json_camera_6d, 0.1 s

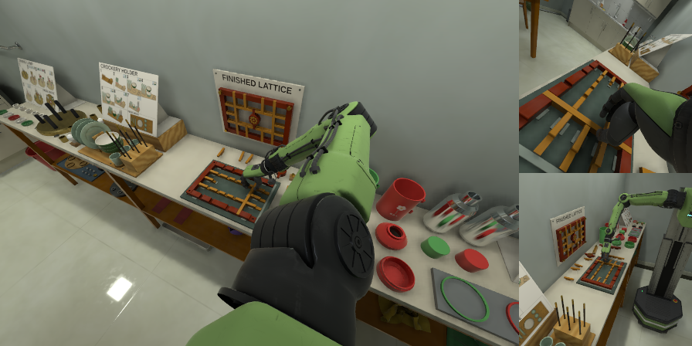R -36 61 851, -5 67 74, -93 -30 21, 22, tips 15 28 124, 23 66 125, 6 65 125, -10 40 66. Base. Head -65 48. Camera 732, 0 -67 -74
{"arm": {"position": [-0.036, 0.061, 0.851], "rotation": [-0.361, 0.682, -0.636, -0.931, -0.300, 0.207], "gripper": 0.022, "thumb": [0.015, 0.028, 0.124], "index": [0.023, 0.066, 0.125], "middle": [0.006, 0.065, 0.125], "ring": [-0.010, 0.040, 0.066]}, "base": [0.000, 0.000, 0.000], "head": [-1.134, 0.837]}

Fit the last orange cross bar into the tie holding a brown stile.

{"arm": {"position": [-0.036, 0.042, 0.830], "rotation": [-0.362, 0.683, -0.635, -0.931, -0.302, 0.207], "gripper": 0.022, "thumb": [0.015, 0.028, 0.124], "index": [0.023, 0.065, 0.125], "middle": [0.006, 0.065, 0.125], "ring": [-0.010, 0.040, 0.066]}, "base": [0.000, 0.000, -0.001], "head": [-1.131, 0.838]}
